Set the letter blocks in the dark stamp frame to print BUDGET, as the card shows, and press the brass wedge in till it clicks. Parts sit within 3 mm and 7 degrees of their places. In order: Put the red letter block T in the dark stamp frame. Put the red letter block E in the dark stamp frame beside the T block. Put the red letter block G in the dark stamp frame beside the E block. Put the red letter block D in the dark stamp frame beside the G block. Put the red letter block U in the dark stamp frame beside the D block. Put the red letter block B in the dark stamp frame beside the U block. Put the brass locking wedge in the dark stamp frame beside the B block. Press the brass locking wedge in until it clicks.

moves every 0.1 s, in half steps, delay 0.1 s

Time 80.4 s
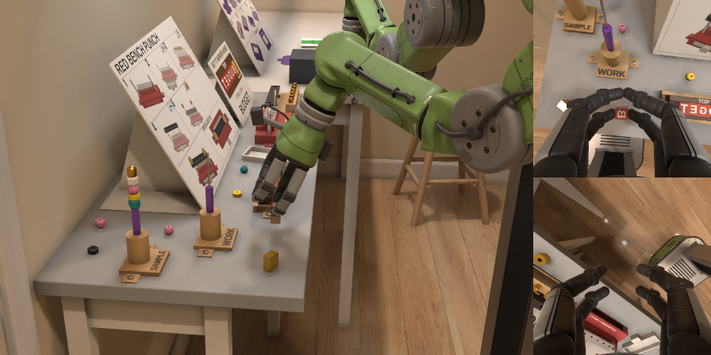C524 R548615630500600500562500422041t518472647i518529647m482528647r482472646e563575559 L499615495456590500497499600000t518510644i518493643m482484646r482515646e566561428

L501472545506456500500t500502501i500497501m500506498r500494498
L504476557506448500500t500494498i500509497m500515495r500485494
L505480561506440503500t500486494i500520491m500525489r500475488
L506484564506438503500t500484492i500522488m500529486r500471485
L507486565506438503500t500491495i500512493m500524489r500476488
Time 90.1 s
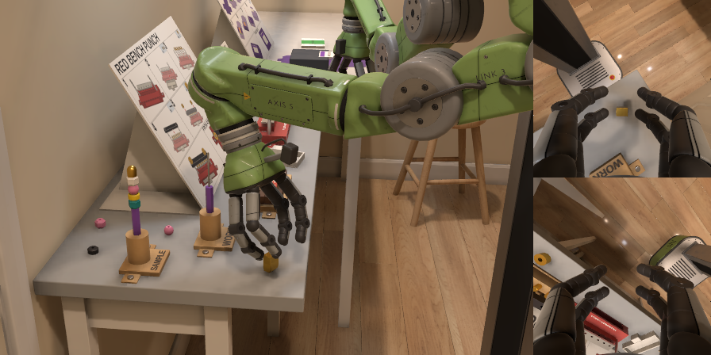C524 R548615630500600500562500422041t518472647i518529647m482528647r482472646e563575558 L503622464534590473437500422039t518528646i518473647m482473647r482527647e548559443

L501512499t500496500i500507499m500506499r500494499
L501508499t500486496i500519493m500519494r500481494
Lt500500501i500497501m500498501r500502501
hold
Lm500490503r500509503
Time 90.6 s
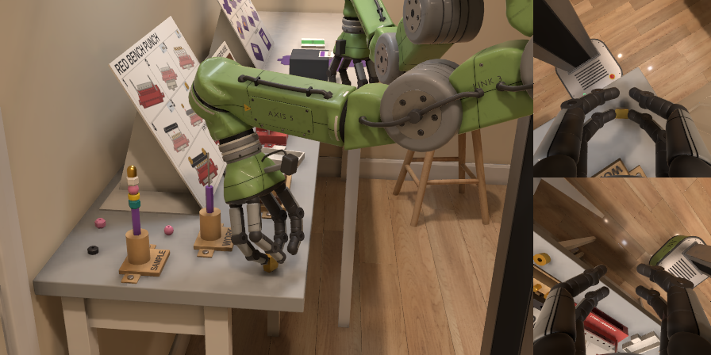C524 R548615630500600500562500422041t518472647i518529647m482528647r482472646e563575558 L503625465534590473437500422017t518519645i518486644m482482645r482518645e548561443

Lm500495501r500505501
Lt500497500i500503500m500503500r500497500
Lt500494500i500505500m500506500r500494500
Li500505500
Lt500495500i500505500m500505500r500495500
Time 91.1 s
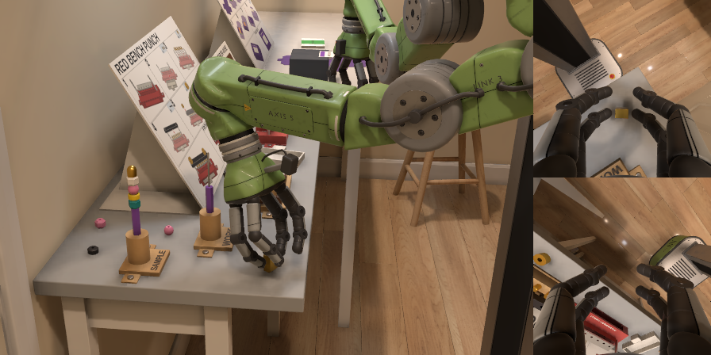C524 R548615630500600500562500422041t518472647i518529647m482528647r482472646e563575558 L503625464534590473437500422023t518520647i518480647m482479647r482520647e548561443

Lt500495500i500505500m500506500r500494500
Lt500495498i500506498m500507498r500493498
Lt500488495i500517493m500518493r500482493
Lt500482491i500526487m500528486r500472486
L501496499t500487494i500519491m500524488r500475488
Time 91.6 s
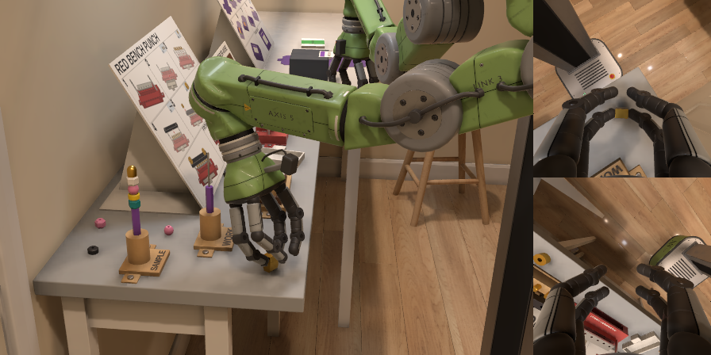C524 R548615630500600500562500422041t518472647i518529647m482528647r482472646e563575558 L503625464534590473437500422000t518509644i518493643m482484646r482515646e548561443

L501480499504500507500t500507503i500491504m500501500r500499500
L503462500510502513500t500508504i500489505
L503456514515508520500t500507503m500502500r500498500
L498456534517514522500
L488464558513522518500m500504499r500496499
